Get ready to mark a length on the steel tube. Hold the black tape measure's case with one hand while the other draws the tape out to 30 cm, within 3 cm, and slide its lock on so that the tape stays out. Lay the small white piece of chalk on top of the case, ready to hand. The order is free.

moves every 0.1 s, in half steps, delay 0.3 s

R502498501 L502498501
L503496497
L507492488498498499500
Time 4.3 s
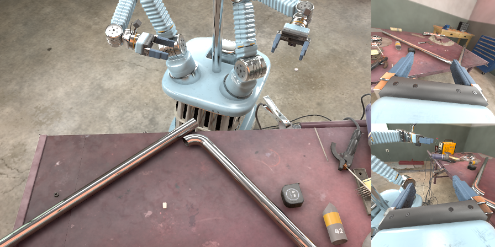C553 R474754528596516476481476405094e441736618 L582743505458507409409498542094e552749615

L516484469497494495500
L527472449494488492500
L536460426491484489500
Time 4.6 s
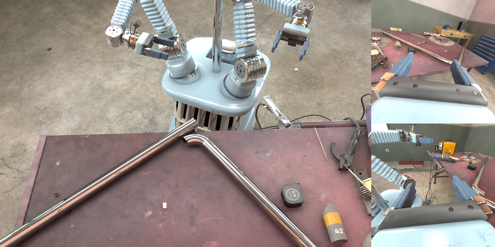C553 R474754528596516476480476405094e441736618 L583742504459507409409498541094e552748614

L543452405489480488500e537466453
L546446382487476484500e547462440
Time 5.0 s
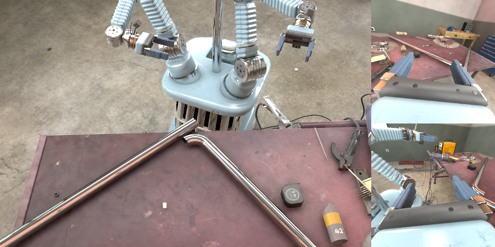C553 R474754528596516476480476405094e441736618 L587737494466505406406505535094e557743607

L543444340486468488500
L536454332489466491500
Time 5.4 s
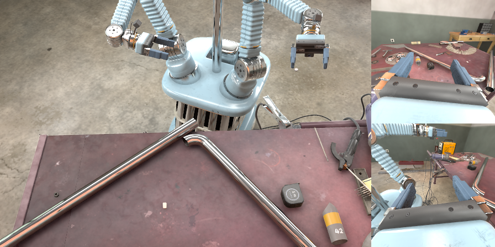C553 R474754528596516476480476405094e441736618 L596727468483500402403517517094e567735591

L510512336503466505500
L499538348514466509500
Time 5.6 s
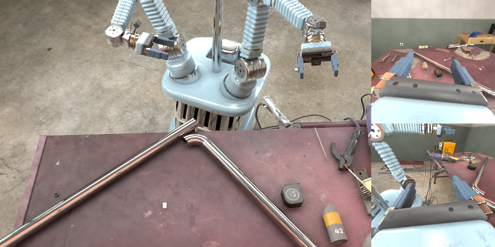C553 R474754528596516476480476405094e441736618 L599723451493498400402520506094e572733579

L488564359524470515500
L478586377531474519500
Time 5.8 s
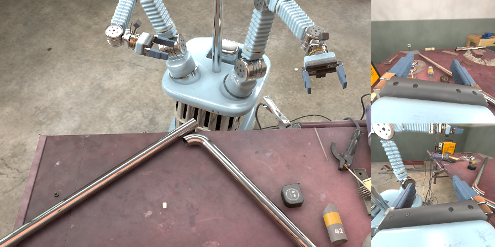C553 R474754528596516476480476405094e441736618 L601723435504498400402520496094e578732567

L467608396539478522500
L457622417544484522500
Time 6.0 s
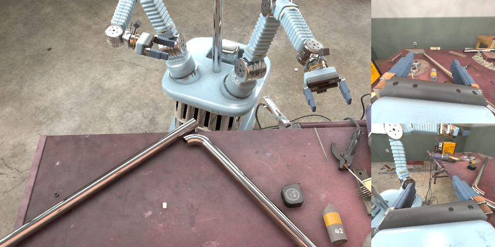C553 R474754528596516476480476405094e441736618 L601727420515503401402517486094e583733554

L448628438549490523500e520546389
L439628457550496521500e517548399
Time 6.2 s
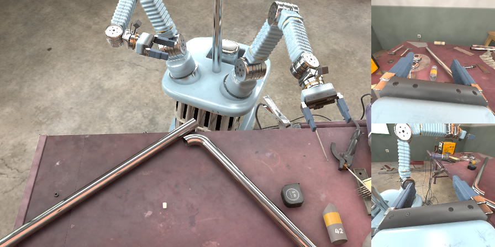C553 R474754528596516476480476405094e441736618 L598736409522515404403513480094e587736542

L442620475549500520500e512548414
L439606488544506519500e506544427
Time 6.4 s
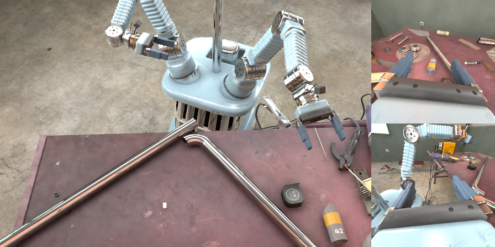C553 R474754528596516476480476405094e441736618 L592752400525536410403508477094e589740531

L447586498538508516500e503538440
L456566502531506513500e502532454
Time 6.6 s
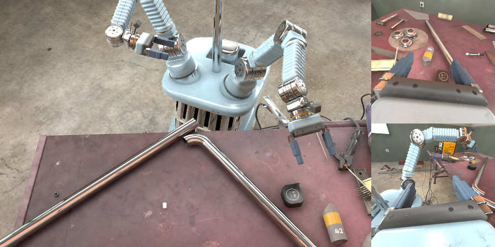C553 R474754528596516476480476405094e441736618 L587764397522552417403505477094e590745523

L468546504524506509500
L481526505
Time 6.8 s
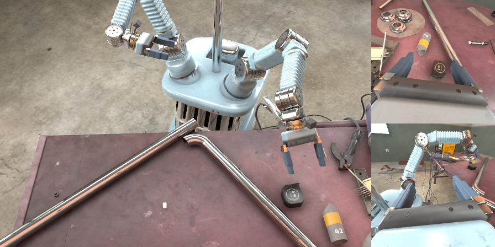C553 R474754528596516476480476405094e441736618 L583771396518561423402503479094e591749517

L493508505506502502500
hold
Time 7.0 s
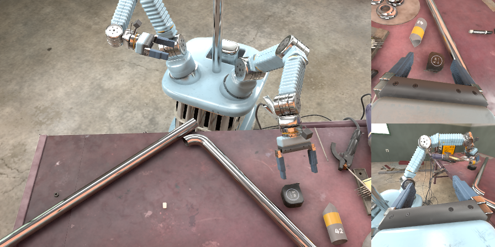C553 R475754528596516476481476405094e441736618 L579778396514569429402501481094e590751514

hold
hold
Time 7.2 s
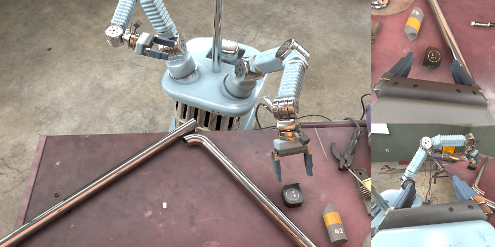C553 R475754528596516476481476405094e441736618 L577780396512572431402500483094e590752513

hold
hold
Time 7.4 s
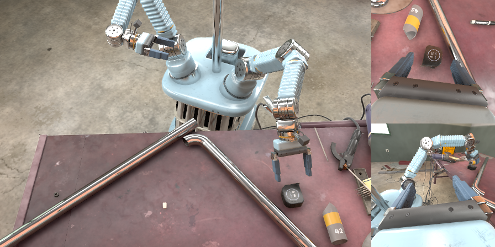C553 R474754528596516476481476405094e441736618 L577780396512572432402500483094e590752513

L500494503
L500492503
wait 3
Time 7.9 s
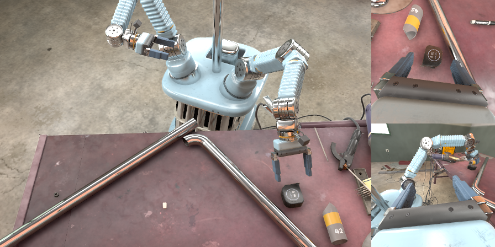C553 R474754528596516476481476405094e441736618 L577780397512572432402500483094e590752513

L500508494500500500496
L502522486500500500490
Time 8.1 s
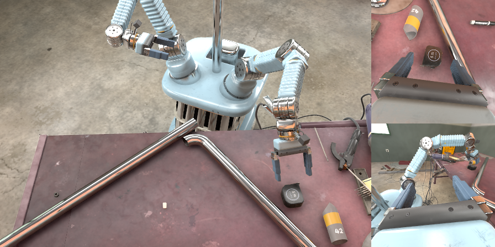C553 R474754528596516476481476405094e441736618 L577779397512572432402500483094e590752513

L501540474
L500548469500502500497
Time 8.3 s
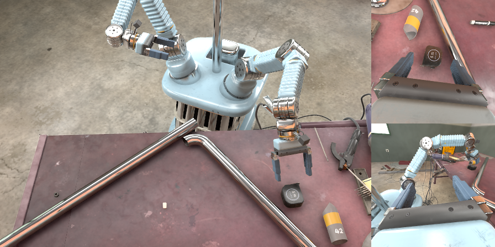C553 R474754528596516476481476405094e441736618 L577780396512572432402500483090e590752513

L499548467
L500542472
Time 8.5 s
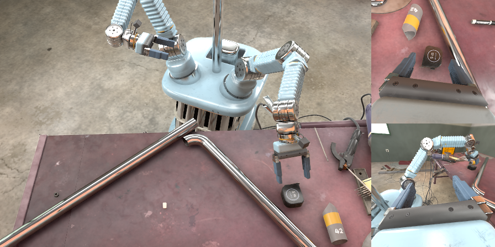C553 R474754528596516476481476405094e441736618 L577784394512572432402500483084e590754511

L502536476
L504532477
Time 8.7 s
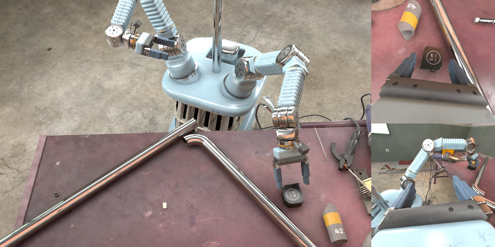C553 R474754528596516476480476405094e441736618 L577789391512572432401500483081e591756508

L504528480
L503522484
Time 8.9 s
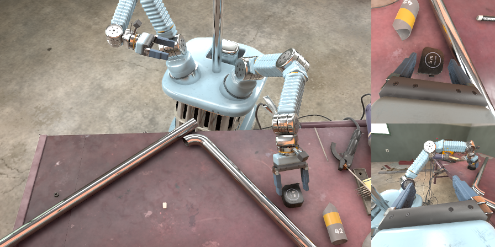C553 R474754528596516476480476405094e441736618 L577794387511572432401500484081e590758505

L502512491
hold
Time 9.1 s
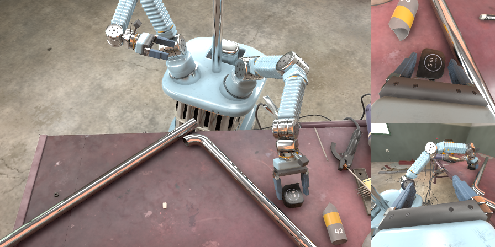C553 R474754528596516476480476405094e441736618 L578796386511572432401500484081e590760503

hold
L502496501498500499481
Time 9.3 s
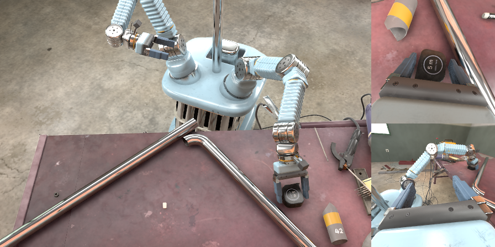C553 R475754528596516476481476405094e441736618 L578798384511572432401500484081e590761502

hold
hold
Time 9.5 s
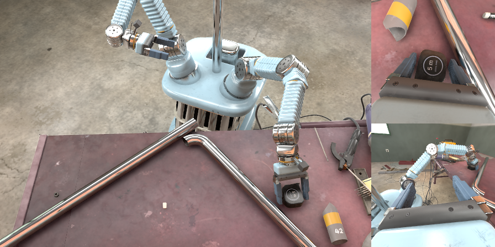C553 R474754528596516476481476405094e441736618 L578798384511572432401500484081e590761502

hold
hold
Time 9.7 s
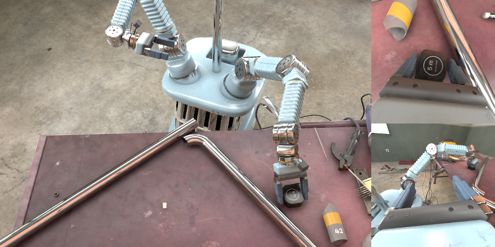C553 R475754528596516476481476405094e441736618 L578798384512572431401500484068e590761502

L499496502500500500492
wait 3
L499484510500492500500
L499472520500486500500
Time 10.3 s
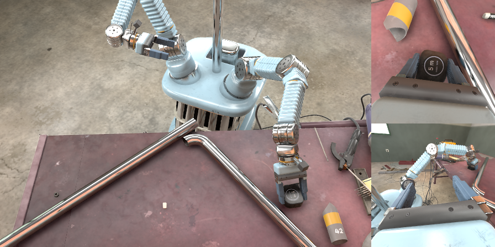C553 R475754528596516476481476405094e441736618 L578798384512572431401500483067e590761502

L498466537499474502500
L497470547500468500500
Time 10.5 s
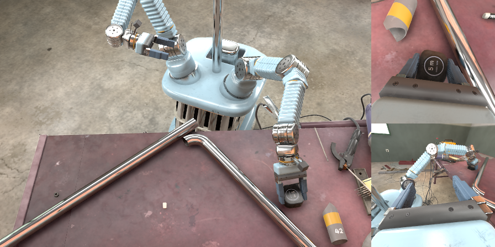C553 R475754528596516476481476405094e441736618 L578797385514572432402500481067e590761502

L498480556500460500500
L497488557500458500500
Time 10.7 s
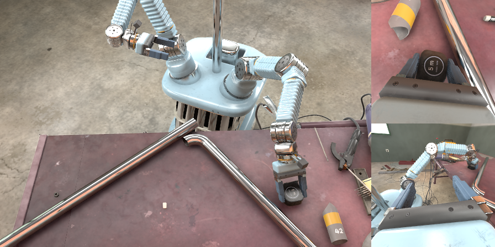C553 R475754528596516476481476405094e441736618 L578794389519572433404500472067e589759504

L497494560500456500500
L495496561500456500500
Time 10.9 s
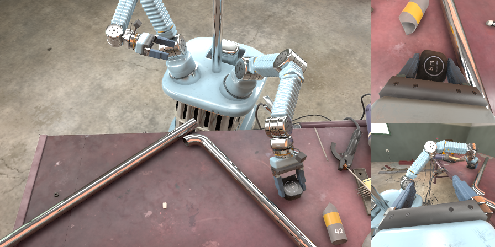C553 R475754528596516476481476405094e441736618 L578793392526572435407500463067e587755507

L495494561500456500500
L495496559500458500500
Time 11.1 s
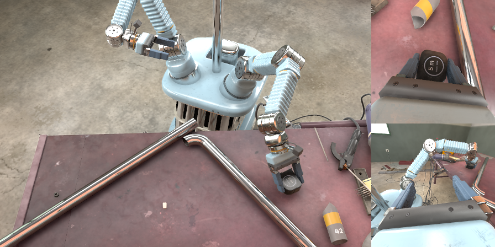C553 R475754528596516476481476405094e441736618 L577793398534572439413500451067e585753509

L498502553500464500500
L498508543501472498500
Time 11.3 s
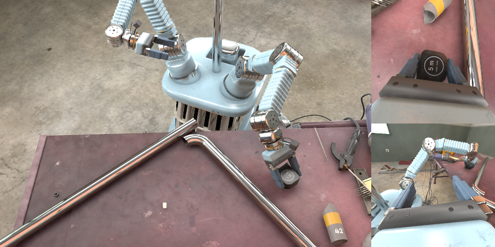C553 R474754528596516476481476405094e441736618 L577793405545572446423500436067e583751510

L499520533503480500500
L498526522502484501500
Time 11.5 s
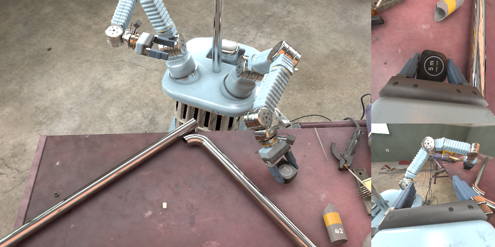C553 R474754528596516476481476405094e441736618 L576793408549572450429499429067e581750510

L497520513
hold
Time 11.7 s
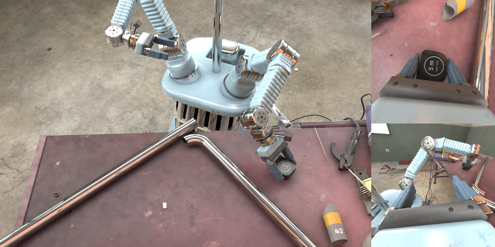C553 R474754528596516476481476405094e441736618 L576795412553572455435500424067e581750510

L500498503
hold
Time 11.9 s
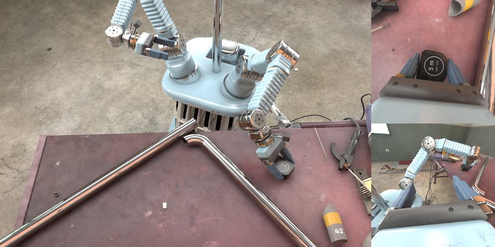C553 R474754528596516476481476405094e441736618 L576798413554572457438500422067e580750510

hold
L502498501500500500527
hold
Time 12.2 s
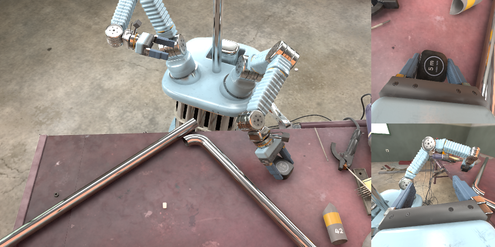C553 R474754528596516476481476405094e441736618 L576798413554572457438500422067e580750510

hold
hold
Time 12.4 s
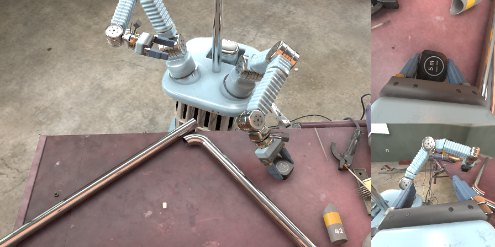C553 R474754528596516476481476405094e441736618 L576798413554572457438500422079e580750510

hold
hold
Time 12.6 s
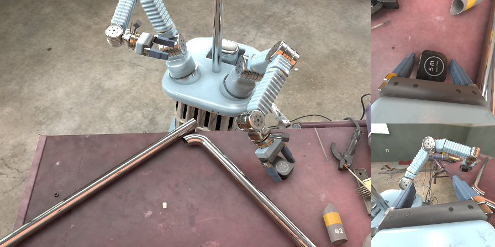C553 R474754528596516476481476405094e441736618 L576798413554572457438500422094e580750510

L499496502500504500500
L499496502502512501500
L497496500504524501500
L497498500504534501500
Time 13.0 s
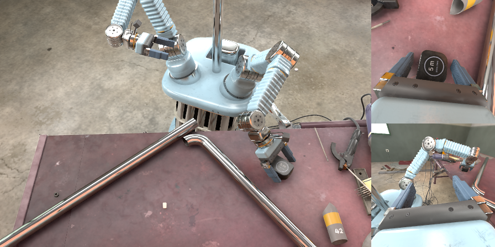C553 R474754528596516476481476405094e441736618 L576798413554572457437500422094e581750510

L496498499506538502500
L496498502506540502500
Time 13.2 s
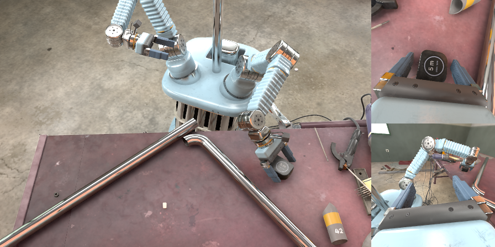C553 R474754528596516476481476405094e441736618 L576798413552572455434500425094e582749512

L494496500506540502500
L493498502506542502500
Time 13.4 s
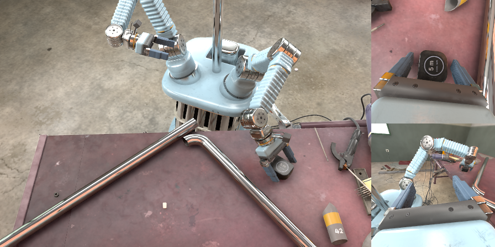C553 R474754528596516476481476405094e441736618 L575798413544574449424502436094e584748515

L494496500506542502500
L495498503506542502500
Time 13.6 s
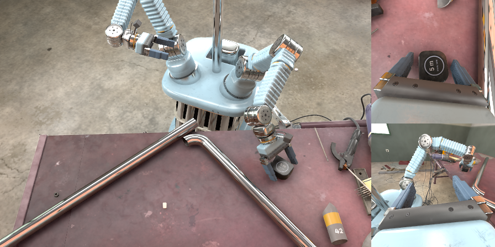C553 R474754528596516476481476405094e441736618 L575798413537575445416503446094e586746518

L495498503507540504500
L495498503509540502500
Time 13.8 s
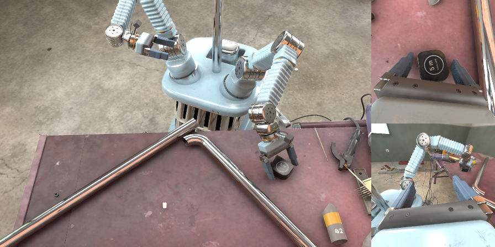C553 R474754528596516476481476405094e441736618 L574798413529577442409503459094e587745521

L493498502507540501500
L495498503506542502500
